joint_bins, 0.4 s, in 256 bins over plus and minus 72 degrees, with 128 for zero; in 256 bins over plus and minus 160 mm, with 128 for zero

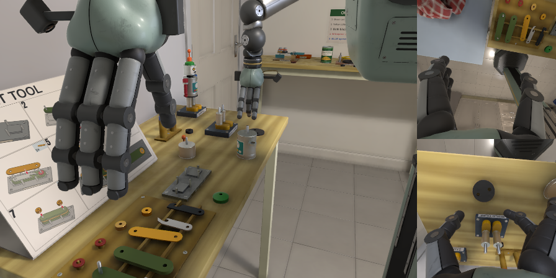R joints 101 71 -122 127 -71 -10 51, 373 -345 936, 0 -1 -100, -5 100 -1, 73, tips 0 -52 145, 23 102 129, 0 39 141, -23 103 129. L joints 4 124 -3 129 -69 27 -138, 356 431 1147, 0 0 -100, 0 -100 0, 126, tips 0 76 145, 23 -74 147, 0 -74 147, -23 -74 147. Torso joints 817. Base. Camera 202 685 1269, 28 -88 -39, -96 -30 -1

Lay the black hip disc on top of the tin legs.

117 130 126 126 137 120 151 121 128 133 125 128 128 128 128 125 126 128 128 128 128 128 128 128 128 128 128 255 128 128 128 128 128 128 128 128 128 128 128 128 128 128 128 128
